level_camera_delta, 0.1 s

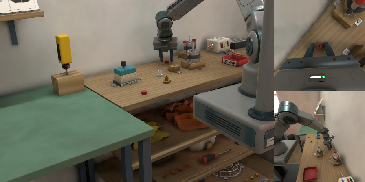R 128 432 1577, 8 91 41, 98 0 -18, 38. Camera 1252, -2 35 94, 100 4 0

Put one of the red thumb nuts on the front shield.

R500500500500500500462
